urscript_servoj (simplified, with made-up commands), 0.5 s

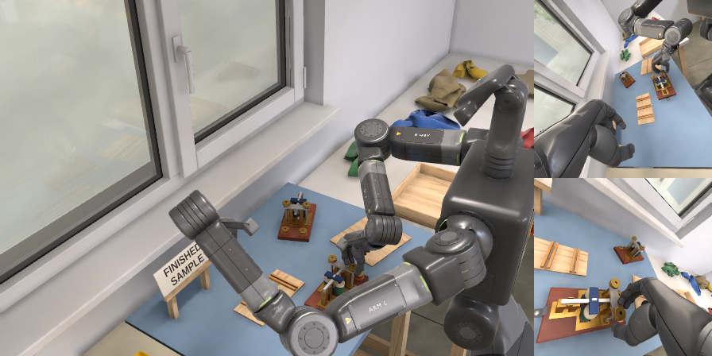R joints 86 -2 -108 117 65 -111 159, 299 14 99, 1 0 -100, 77 -64 1, 31, tips 14 23 124, 23 69 125, 6 70 125, -10 40 64, -22 39 60. L joints 68 53 -21 78 97 -114 -49, 449 380 344, 0 -1 -100, -26 97 -1, 17, tips 15 -24 124, 15 -69 126, 7 -43 74, -10 -40 66, -21 -40 59. Torso joints 368. Base. Camera -118 1156 1167, 43 -72 -54, -87 -49 -4
right: servoj([1.5062, -0.0278, -1.8865, 2.0368, 1.1338, -1.9382, 2.7798])
right: rq_move(172)
right: set_thumb([0.014, 0.023, 0.124])
right: set_index([0.023, 0.069, 0.125])
right: set_middle([0.006, 0.070, 0.125])
right: set_ring([-0.010, 0.040, 0.064])
right: set_little([-0.022, 0.039, 0.060])
left: servoj([1.1856, 0.9167, -0.3653, 1.3532, 1.6877, -1.9940, -0.8578])
left: rq_move(211)
left: set_thumb([0.015, -0.024, 0.124])
left: set_index([0.015, -0.069, 0.126])
left: set_middle([0.007, -0.043, 0.074])
left: set_ring([-0.010, -0.040, 0.066])
left: set_little([-0.021, -0.040, 0.059])
set_torso([0.368])
set_base([0.000, 0.000, 0.0000])

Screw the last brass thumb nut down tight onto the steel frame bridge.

right: servoj([1.5217, -0.0149, -1.9144, 2.0684, 1.0789, -1.8877, 2.6939])
right: rq_move(167)
right: set_index([0.025, 0.074, 0.127])
right: set_middle([0.007, 0.070, 0.126])
right: set_ring([-0.010, 0.041, 0.066])
right: set_little([-0.021, 0.039, 0.060])
left: servoj([1.1871, 0.9159, -0.3662, 1.3504, 1.6866, -1.9945, -0.8597])
left: rq_move(210)
left: set_index([0.015, -0.068, 0.126])
left: set_middle([0.006, -0.043, 0.073])
left: set_ring([-0.010, -0.040, 0.065])
